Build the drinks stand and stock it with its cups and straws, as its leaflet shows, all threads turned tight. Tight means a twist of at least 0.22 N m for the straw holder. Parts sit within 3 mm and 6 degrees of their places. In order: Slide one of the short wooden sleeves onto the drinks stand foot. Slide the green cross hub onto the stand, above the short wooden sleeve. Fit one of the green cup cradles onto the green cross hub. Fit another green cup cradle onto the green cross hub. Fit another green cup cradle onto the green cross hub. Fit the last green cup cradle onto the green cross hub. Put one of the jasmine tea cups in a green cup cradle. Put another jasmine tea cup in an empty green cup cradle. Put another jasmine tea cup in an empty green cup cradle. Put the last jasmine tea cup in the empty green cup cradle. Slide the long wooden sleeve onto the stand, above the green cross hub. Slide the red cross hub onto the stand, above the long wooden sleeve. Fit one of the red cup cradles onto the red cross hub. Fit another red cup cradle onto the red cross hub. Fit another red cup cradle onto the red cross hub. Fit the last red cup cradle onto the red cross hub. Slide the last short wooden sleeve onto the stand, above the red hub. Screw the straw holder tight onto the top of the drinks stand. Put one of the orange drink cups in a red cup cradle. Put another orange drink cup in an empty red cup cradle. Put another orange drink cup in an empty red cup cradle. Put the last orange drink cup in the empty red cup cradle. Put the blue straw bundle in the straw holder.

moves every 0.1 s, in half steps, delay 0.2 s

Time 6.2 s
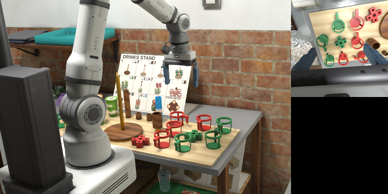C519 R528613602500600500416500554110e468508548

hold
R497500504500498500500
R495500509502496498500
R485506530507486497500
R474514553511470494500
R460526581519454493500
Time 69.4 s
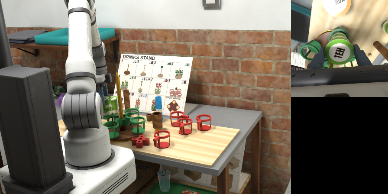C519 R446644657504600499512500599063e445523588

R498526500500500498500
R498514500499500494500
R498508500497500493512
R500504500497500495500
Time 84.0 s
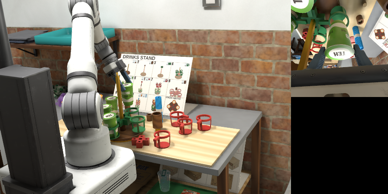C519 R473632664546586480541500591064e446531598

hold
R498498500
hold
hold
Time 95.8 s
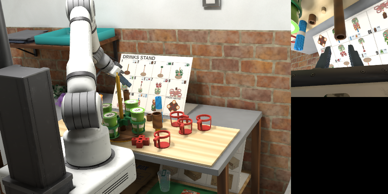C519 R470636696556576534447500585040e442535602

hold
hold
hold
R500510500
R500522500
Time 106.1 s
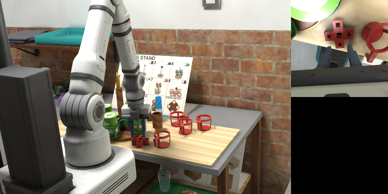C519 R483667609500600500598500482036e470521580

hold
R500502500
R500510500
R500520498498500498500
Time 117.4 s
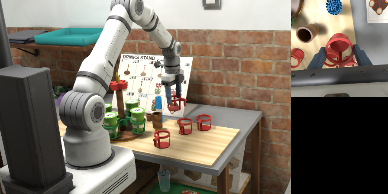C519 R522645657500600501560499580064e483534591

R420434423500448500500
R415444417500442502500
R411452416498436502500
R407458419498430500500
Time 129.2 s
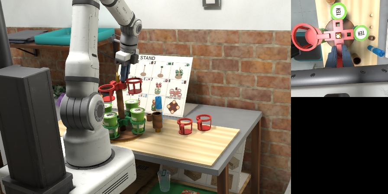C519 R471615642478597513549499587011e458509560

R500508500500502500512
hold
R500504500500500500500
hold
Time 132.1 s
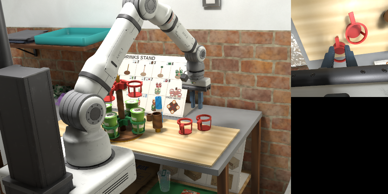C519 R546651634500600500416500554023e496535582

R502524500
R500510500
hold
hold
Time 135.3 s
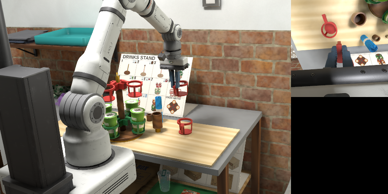C519 R522627648501600501414501550011e478523579

R377446514
R374452503
R371462497
R376468494
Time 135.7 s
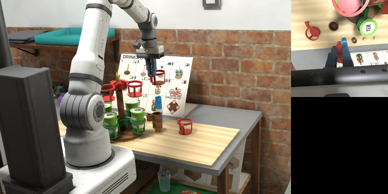C519 R498615654501600501414501550011e465517576

R400484493
R432496496
R464504499
R484508500
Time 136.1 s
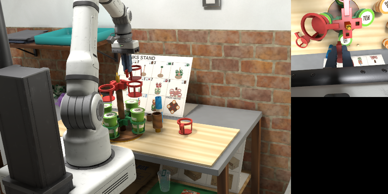C519 R473609653502600501414501550011e455513570

hold
hold
hold
hold
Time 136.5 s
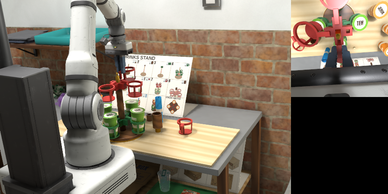C519 R468610653501600501414500550011e454512570

R500502500
R500504500
R500508500
R500510500
R500512500
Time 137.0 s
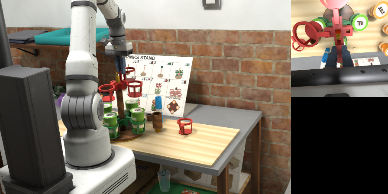C519 R468610653501600501414500550011e454512570

R502512500
R500510500
R500510500
R500512500
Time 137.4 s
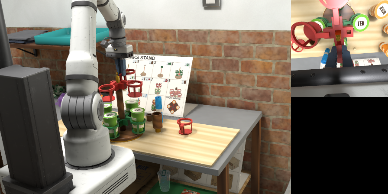C519 R468613653501600501414500550011e454513571

R500514500
R500512500
R500510500
R500510500
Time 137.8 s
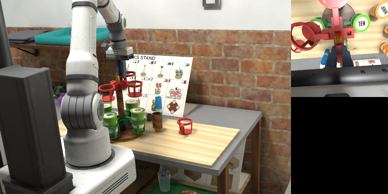C519 R468615653501600501414500550011e454513572

R500508500500500500512
R500504500
R500502498
hold
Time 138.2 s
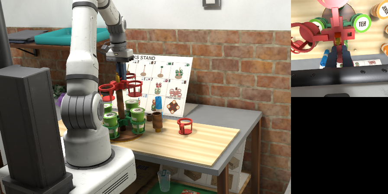C519 R468617653501600501414500550011e454514573

R500500500
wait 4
R500492500
R500484500
R504472499
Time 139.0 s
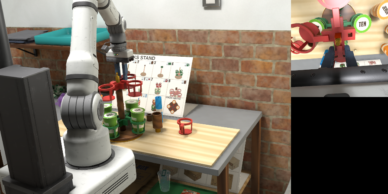C519 R468618653501600501414500550023e454514573

R513468496
R544472490500496500500
R575484485500492500500
R606504477500490500500
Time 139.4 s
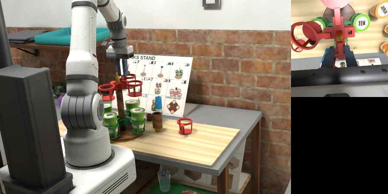C519 R469613653501600501414500550023e454513571

R620522469500486500500
R621542461500486500500
R616554455500486500500
R609566447498488500500
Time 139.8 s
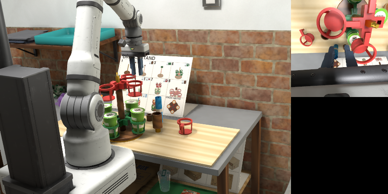C519 R489613649501600501410500544023e461513570

R602572442498490500500
R593582443500492498500
R583590446500494498500
R570600454500494498500
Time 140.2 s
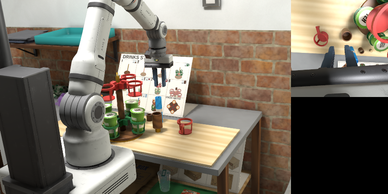C519 R511625638500600500407500536023e472516571

R554606464
R534596477
R518580487
R507560493
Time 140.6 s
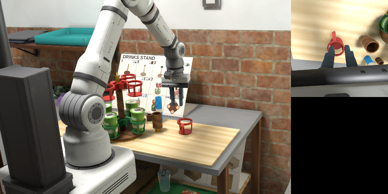C519 R526645629500600501405500532023e484523576

R505546497
R502526498
R500510500
hold
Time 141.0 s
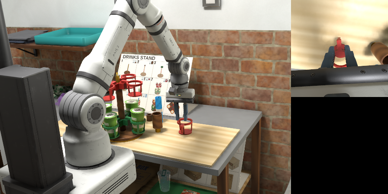C519 R528658627500600501405500532023e490530581

hold
hold
R500506500
R500516500500498500500
R500524500
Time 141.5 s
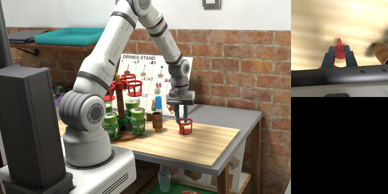C519 R529660627501600501405501532023e490530581

R500526500
R500520500
R500510500500500502485
R500504500
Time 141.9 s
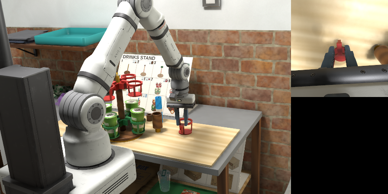C519 R529665627501600501405500531023e492533583

R500502498500500500500
hold
hold
hold
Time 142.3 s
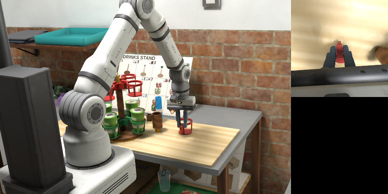C519 R529666627500600500405500531013e493534584

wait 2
R500494500
R500482500
R498456502
R497428506
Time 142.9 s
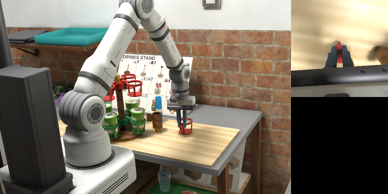C519 R529666627500600500405500531011e492533584

R494400511500498500500
R491382519500494500500
R483376532500488500500
R475378547500484500500
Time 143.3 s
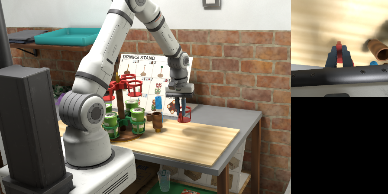C519 R528650629500600501405500530011e487527579

R464388563500478500500
R456396576500472500500
R445410587500468502500
R438420592500464502500
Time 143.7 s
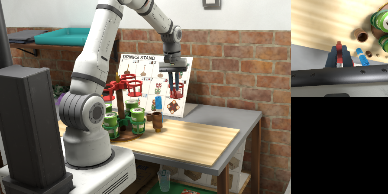C519 R522626639501600501402501518011e478519573

R428432592500456500500
R418436587500450500500
R406442573500444500500
R399446556500438500500
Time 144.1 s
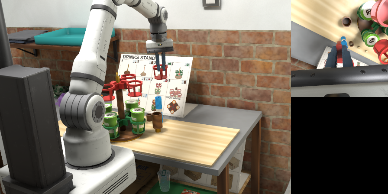C519 R509610657501600500401501490011e471520578

R390454530502434500500
R384464505502434502500
R381482472500438502500
R384498450500442500500
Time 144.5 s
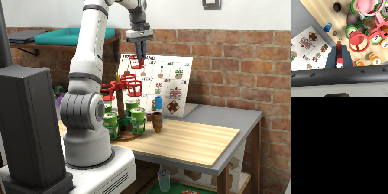C519 R488599667501600501415501448011e463520581

R394518436500448500500
R409532434500458500500
R435542446498472502500
R459544466498486502500
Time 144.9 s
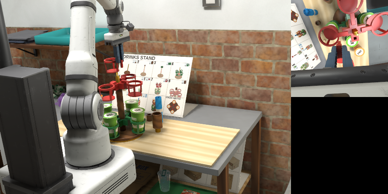C519 R465600657501600501441501419011e453513571

R480540483
R491532493
R497516495
hold
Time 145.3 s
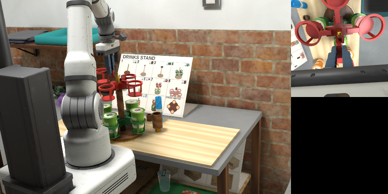C519 R457609651500600500449500414011e450511567

hold
hold
hold
R500504500502498500500
R500508502
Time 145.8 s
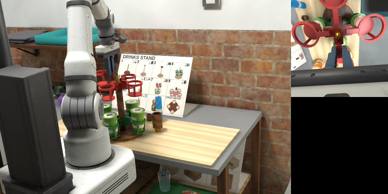C519 R457610650500600500449500414011e450511567

R500510502
R500510500
R500512498
R502512498
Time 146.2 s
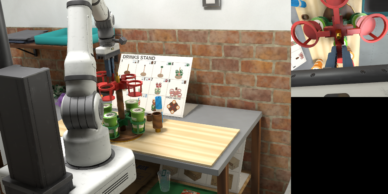C519 R457612651500600501450501414011e450511568

R502512500
R500510502
R500510500
R500512500500498500500
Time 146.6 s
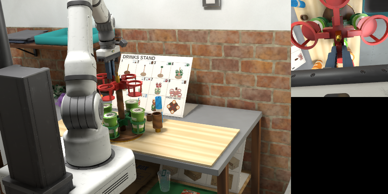C519 R457614651500600501450501414011e450512569

R500512500
R500512500
R500510500
R500508500500500500512
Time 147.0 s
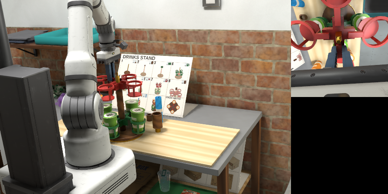C519 R457616651500600501451501413011e450512570

hold
R500502500
hold
hold
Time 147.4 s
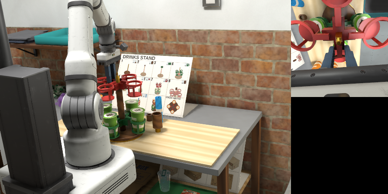C519 R457618651500600501451501413023e450512570

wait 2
R500494500
R500482500
R500462502
R504446503
R515426510
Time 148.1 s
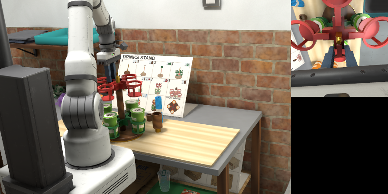C519 R457616651500600501451500413023e450512570

R531416521
R556434535500498500500
R578472548500490500500
R599512557500476500500
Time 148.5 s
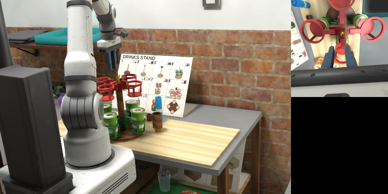C519 R460602653500600501451501413023e451511566

R608538561500460500500
R600562561500452500500
R584582561500452498506
R560604558500460498500
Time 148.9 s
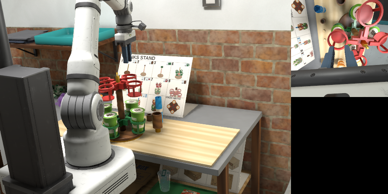C519 R478602663500600501465500406023e458516577

R539620550500472498511
R523632538502484500500
R512640528
R506642517502498500503
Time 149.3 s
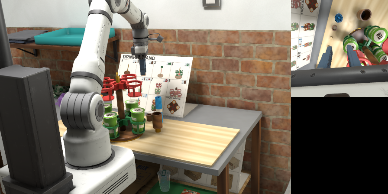C519 R492621675500600500492500400037e466529592

R502638510
R499612506
R500584502
R500566500
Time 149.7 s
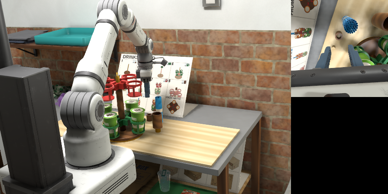C519 R494650679499600500495500400040e470542604

R500558500
R500538500
hold
hold
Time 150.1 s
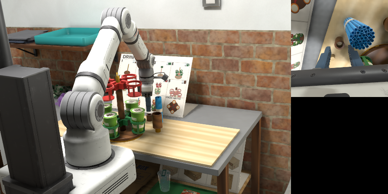C519 R494665680499600500495500400040e472550609

hold
R500510500
R500520500
R500528500
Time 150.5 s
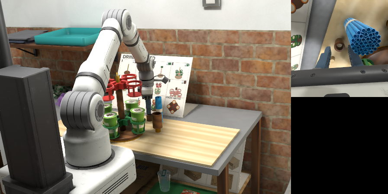C519 R494667680500600501495501400040e472551610

R500530500
R500524500
R500514500500500498482
R500504500
